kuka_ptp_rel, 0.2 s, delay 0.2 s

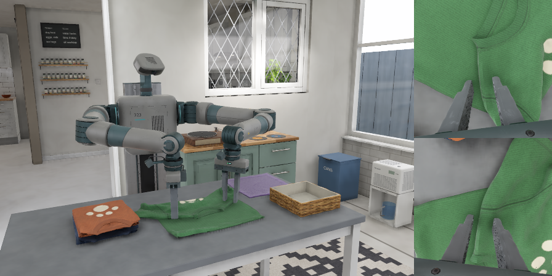R joints 91 9 -96 68 -86 85 -18, 694 -1 30, -4 0 -100, -97 23 3, 34. L joints 88 42 -92 96 90 -87 11, 634 240 30, -3 -3 -100, -69 -72 4, 34. Torso joints 580. Base. Camera 1800 -228 517, -94 30 -19, 31 95 -1

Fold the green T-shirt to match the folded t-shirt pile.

R: PTP_REL {A1 -0.03, A2 -0.03, A3 -0.05, A4 -0.01, A5 0.01, A6 -0.05, A7 0.02}
L: PTP_REL {A1 -0.13, A2 0.06, A3 0.15, A4 -0.03, A5 -0.07, A6 -0.09, A7 -0.09}
